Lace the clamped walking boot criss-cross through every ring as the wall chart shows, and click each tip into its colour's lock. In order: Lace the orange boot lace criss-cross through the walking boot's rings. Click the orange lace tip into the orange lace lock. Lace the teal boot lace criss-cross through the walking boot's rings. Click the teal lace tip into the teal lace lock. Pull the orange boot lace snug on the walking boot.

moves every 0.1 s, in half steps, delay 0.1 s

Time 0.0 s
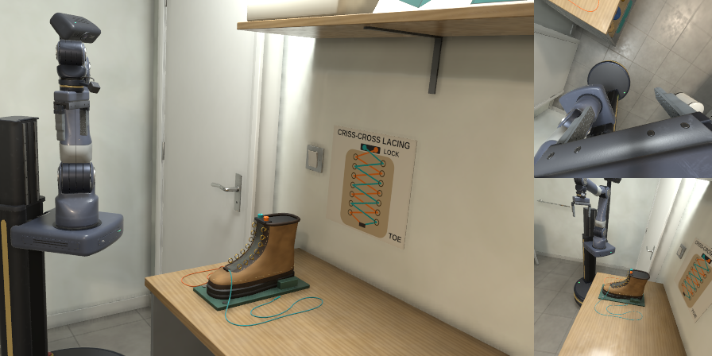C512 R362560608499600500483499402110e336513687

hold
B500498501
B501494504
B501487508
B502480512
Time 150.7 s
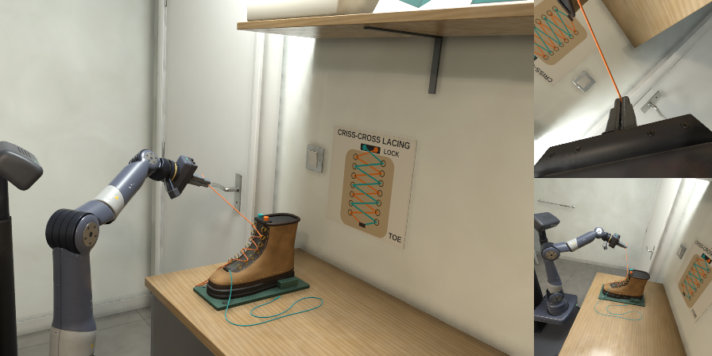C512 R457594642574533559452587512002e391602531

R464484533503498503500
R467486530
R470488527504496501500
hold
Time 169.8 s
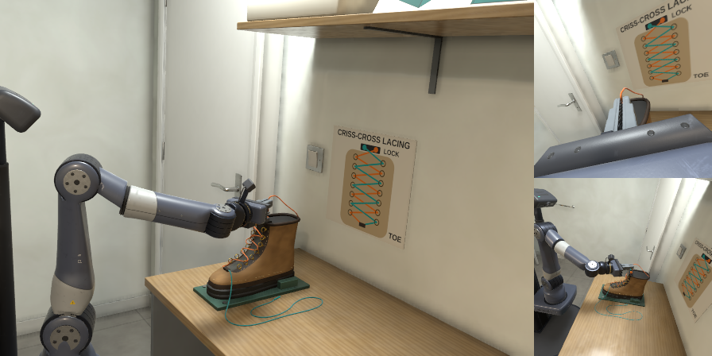C512 R505595595552500585585500448004e397569528

R497510503
R495512504
R495512504
hold
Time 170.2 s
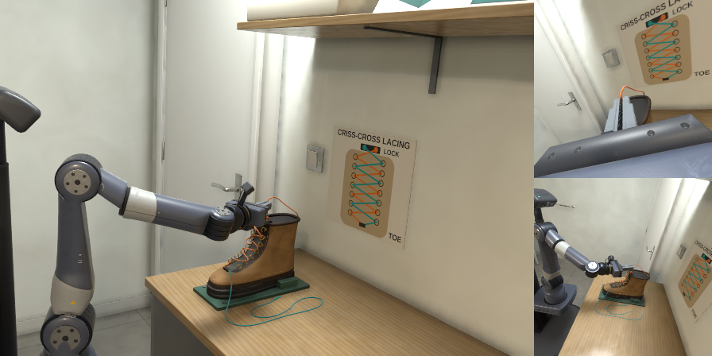C512 R504598596552500585585500448004e397569528

R500502500
hold
hold
hold
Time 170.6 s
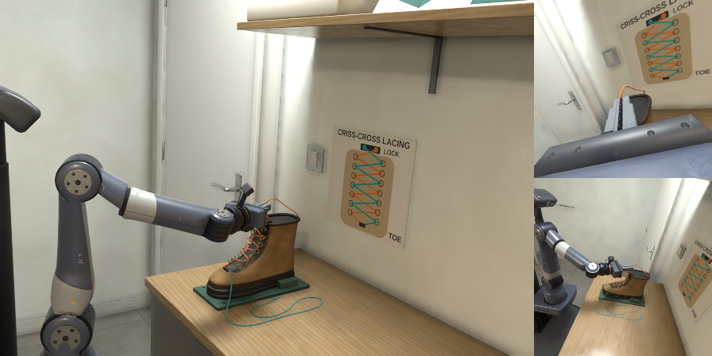C512 R504598596552500585585500448004e397569528

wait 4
R499502498
R498504499
R499506498
R500506500
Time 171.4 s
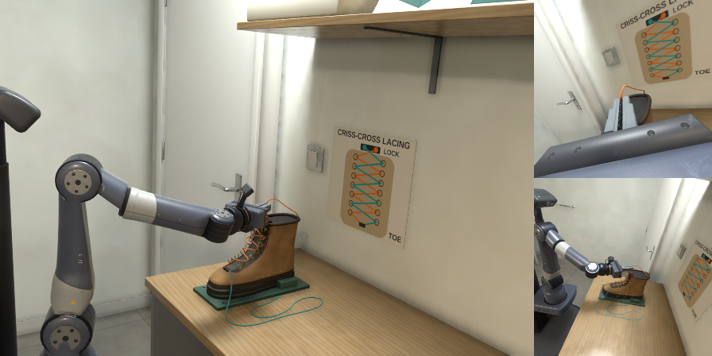C512 R504599596552500585585500448004e397569528

R500506500
R499506498
R499504498
hold
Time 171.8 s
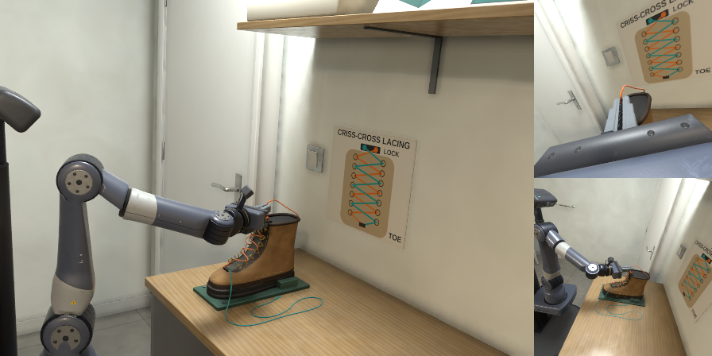C512 R504600597552499585585500448004e398569528

hold
hold
R499504498
R501506498
R501508498
